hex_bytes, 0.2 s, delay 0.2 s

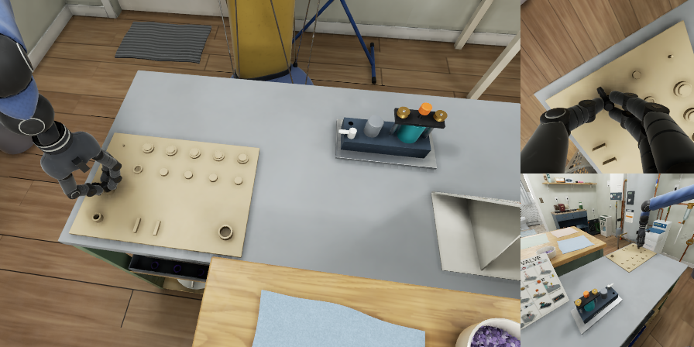R -400 652 335, 0 100 0, 66 0 75, 7, tips 0 -17 176, 15 12 178, -15 14 178. Base. Camera 704, -2 88 48, 100 2 0

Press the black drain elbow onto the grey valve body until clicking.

8048007B4800800800FFF8007D182080081D813800800800800800800
